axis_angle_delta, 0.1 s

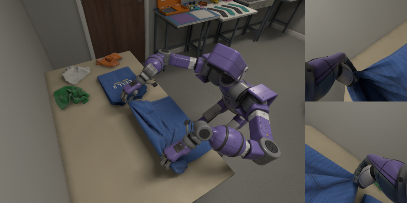R 697 -198 938, 26 0 -97, 97 1 26, 0, tips 15 46 121, 19 58 125, 5 59 126, -13 53 122. L 697 225 939, 26 1 -97, -97 0 -26, 0, tips 14 -46 121, 16 -60 126, 3 -57 124, -13 -53 122. Base. Camera 927 489 1697, -34 -59 -73, -88 48 2

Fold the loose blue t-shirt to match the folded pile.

right position: 0.0 0.0 0.0; thumb: 0.4 2.6 -1.4; index: 0.0 -2.1 -1.0; middle: 0.0 -1.3 -0.6; ring: 0.0 0.0 0.0
left position: 0.0 0.0 0.0; thumb: 0.5 -2.7 -1.6; index: 0.4 2.4 -1.0; middle: 0.1 0.8 -0.4; ring: 0.0 -0.1 0.0
base: 0.4 0.0 0.0
